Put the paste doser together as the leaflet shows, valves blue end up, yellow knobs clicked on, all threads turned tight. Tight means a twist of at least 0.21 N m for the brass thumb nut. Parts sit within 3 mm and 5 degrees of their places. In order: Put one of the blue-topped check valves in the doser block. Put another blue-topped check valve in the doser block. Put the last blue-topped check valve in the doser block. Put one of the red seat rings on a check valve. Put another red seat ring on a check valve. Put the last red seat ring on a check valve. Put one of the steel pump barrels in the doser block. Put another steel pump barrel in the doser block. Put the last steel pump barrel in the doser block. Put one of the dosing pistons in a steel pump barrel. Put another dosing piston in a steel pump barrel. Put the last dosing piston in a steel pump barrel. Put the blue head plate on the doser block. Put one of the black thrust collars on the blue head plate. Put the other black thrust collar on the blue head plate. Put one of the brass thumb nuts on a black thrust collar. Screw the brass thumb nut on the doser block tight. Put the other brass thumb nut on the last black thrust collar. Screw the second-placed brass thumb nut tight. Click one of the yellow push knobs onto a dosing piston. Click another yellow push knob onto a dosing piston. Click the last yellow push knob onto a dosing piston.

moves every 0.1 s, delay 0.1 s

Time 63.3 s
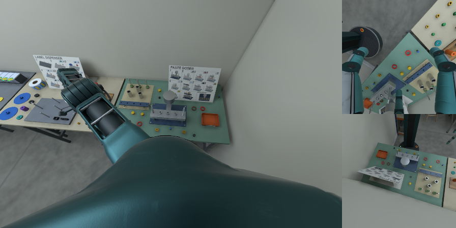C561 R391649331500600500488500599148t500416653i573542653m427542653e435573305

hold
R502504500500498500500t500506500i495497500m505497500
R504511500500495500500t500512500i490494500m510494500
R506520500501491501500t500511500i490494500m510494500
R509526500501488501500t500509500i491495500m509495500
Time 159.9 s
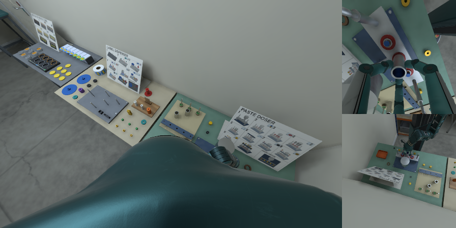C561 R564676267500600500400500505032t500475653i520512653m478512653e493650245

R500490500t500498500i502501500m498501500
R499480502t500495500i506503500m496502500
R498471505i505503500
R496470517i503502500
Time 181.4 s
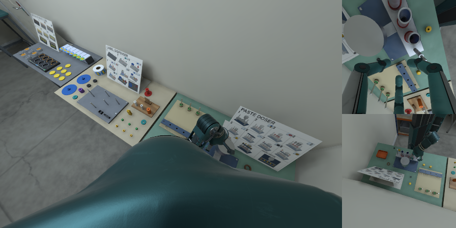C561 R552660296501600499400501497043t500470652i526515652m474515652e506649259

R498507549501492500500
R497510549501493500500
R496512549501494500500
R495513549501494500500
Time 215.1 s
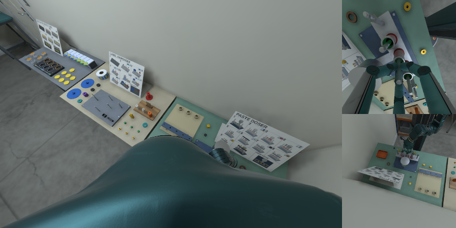C561 R564681267500600500400500499004t500489651i510506652m492504652e490650244

R499506500i484490490m515491490
Ri484490490m515490490
Ri484489490
Ri484489490
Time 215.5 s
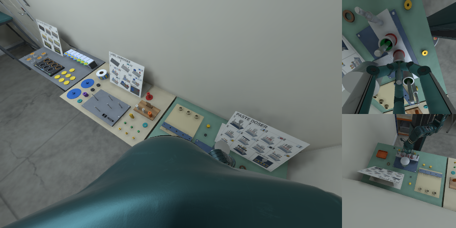C561 R564684267500600500400500499004t500489651i510506652m492504652e489650243

Ri484489489
Ri484489489
Ri484489489
Ri484489489
Rt500509495i488492492m512493492
R500500501500501500500t500503499i496497498m504497498
R501500501500503500500t500499500i501500500m499500500
R500500500500503500500t500499500
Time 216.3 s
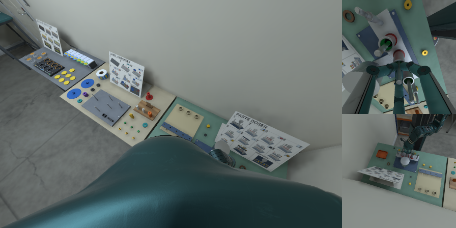C561 R564684267500600500400500499005t500489652i510506652m492505652e489650243

R500499500500503500500t500498500i501501500m499501500
R500494500t500498500i502501500m498501500
R500486500t500494500i505503500m494504500
R500476500t500489500i510506500m489507500
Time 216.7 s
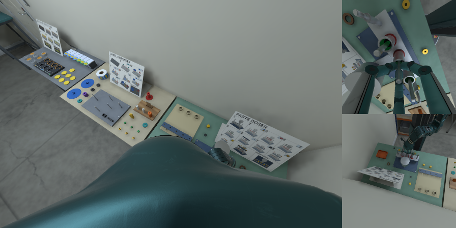C561 R564684267500600500400500504009t500486652i512507652m490506652e490650243

R500468501t500484500i513508500m485509500
R498462506t500482500i515509500m484509500
R494461513t500482500i516509500m483510500
R486475526499497501500i513507500m487507500
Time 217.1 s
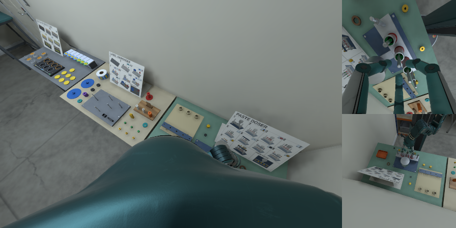C561 R564669268501600500400501504042t500469652i525514652m475514652e496650246

R478493537499494501500
R473507540500493501500
R471516539500494501500
R472522536500496500500
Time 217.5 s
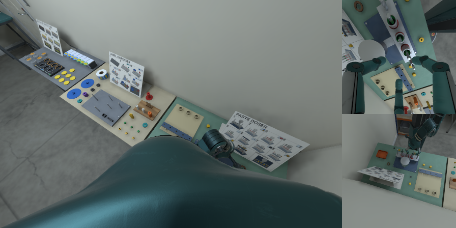C561 R557664280501600499400501498068t500457652i537521652m463521652e499650249

R473525534501497500500
R473526534
R473527533501498501500
R473528532
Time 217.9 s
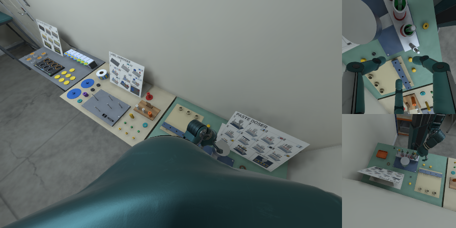C561 R543675298501600499400501492070t500457652i538522652m463522652e497650247

R473529531
R474529531501501500500
R474530531501502500500
R474531530500502501500
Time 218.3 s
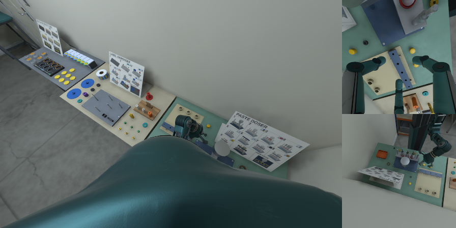C561 R531687312501600499400501491070t500457652i538522652m463522652e498650250

R475530530500503501500
R475531530501504501500
R476532528501504500500
R479531525501505500500
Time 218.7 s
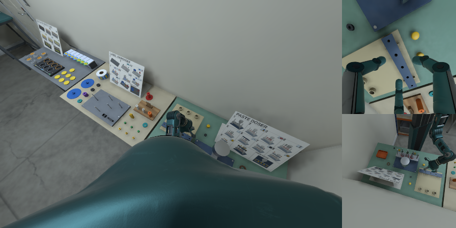C561 R520701326500600499400500496070t500457652i538522652m463522652e498649260

R483529521501505500500
R489524514500504501500
R495517507500503501500
R498508503
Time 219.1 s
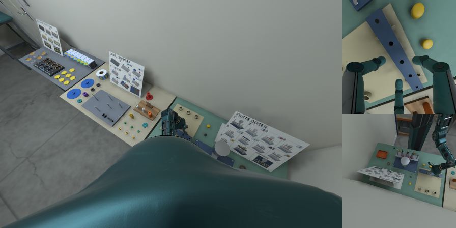C561 R513714335501600499400501503070t500457652i538522652m463522652e497647271

hold
R500500499
hold
hold
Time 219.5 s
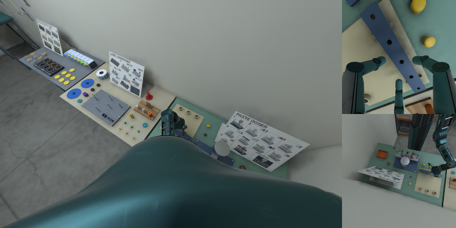C561 R512716336500600499400500504070t500457652i538522652m463522652e496646272

hold
R501508501
R501516501
R501516500
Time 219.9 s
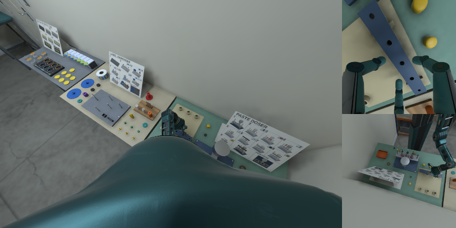C561 R512719336500600499400500504070t500457652i538522652m463522652e496646272

R500513500501500500500
R500507500
hold
hold
